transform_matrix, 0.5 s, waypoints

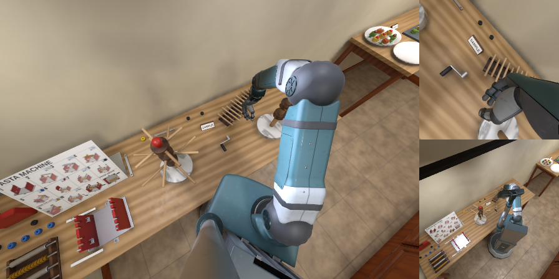R 512 201 1043, -32 -51 -80, 42 68 -60, 16, tips 15 31 124, 24 62 125, 6 62 125. Base. Camera -5 201 1737, 38 19 -90, 45 -89 0
matrix: -0.852 0.416 -0.316 0.512 0.523 0.680 -0.514 0.201 0.001 -0.603 -0.797 1.043; gripper: 0.016; thumb: 0.015 0.031 0.124; index: 0.024 0.062 0.125; middle: 0.006 0.062 0.125
base: 0.000 0.000 0.000

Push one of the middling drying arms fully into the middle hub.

matrix: -0.998 -0.054 0.038 0.521 -0.066 0.795 -0.602 0.248 0.002 -0.604 -0.797 1.001; thumb: 0.015 0.032 0.125; index: 0.024 0.063 0.126
